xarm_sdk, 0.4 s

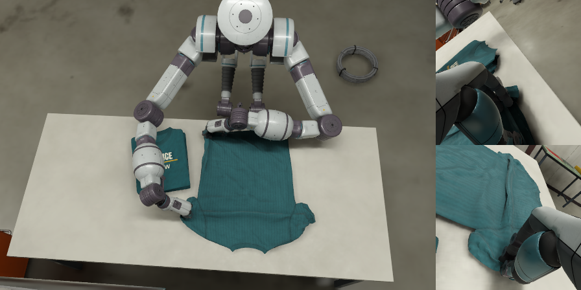R 939 -242 825, 0 0 -100, 25 97 0, 0, tips 21 48 154, 31 63 155, 6 61 154. L 514 -117 827, 0 0 -100, -1 100 0, 50, tips 21 -23 153, 30 -93 155, 6 -93 154. Base. Camera 1399 15 2638, -41 -6 -91, -8 100 -3
right.set_servo_cartesian([938.8, -242.4, 825.2, -179.8, -0.2, 165.5])
right.set_gripper_position(0)
right.move_thumb(21.1, 47.9, 154.0)
right.move_index(31.2, 62.6, 155.0)
right.move_middle(6.5, 61.2, 153.7)
left.set_servo_cartesian([513.5, -116.7, 826.6, 179.8, -0.2, -179.5])
left.set_gripper_position(354)
left.move_thumb(21.3, -22.9, 153.5)
left.move_index(30.0, -92.7, 154.8)
left.move_middle(6.0, -93.0, 154.4)
base.move(0.0, 0.0, 0.0)

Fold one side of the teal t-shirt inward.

right.set_servo_cartesian([938.9, -242.5, 824.9, -179.8, -0.2, 165.4])
right.move_thumb(25.3, 82.8, 138.6)
right.move_index(28.0, 39.6, 144.5)
right.move_middle(6.9, 52.2, 148.8)
left.set_servo_cartesian([510.2, -150.7, 828.1, 179.9, -0.1, -179.5])
left.set_gripper_position(356)
left.move_thumb(21.5, -22.7, 153.5)
left.move_index(30.0, -92.8, 154.8)
left.move_middle(6.0, -92.7, 154.3)
